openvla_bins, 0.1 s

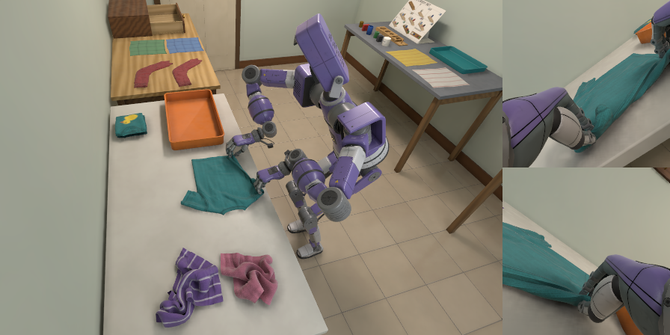R -93 -60 1470, -52 69 50, -81 -21 -55, 5, tips 15 37 123, 21 57 125, 5 58 125, -13 62 124. L 34 89 1329, -34 72 60, 90 6 44, 0, tips 17 -37 125, 22 -51 126, 5 -48 126, -12 -48 122. Base. Camera 1034, 5 -70 -71

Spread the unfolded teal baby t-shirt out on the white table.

128 128 128 128 128 128 93 128 128 128 128 129 128 128 128 128 128 130 128 128 128 128 128 128 128 0 128 128 128 128 128 128 128 128 128 128 128 128 128 128 128
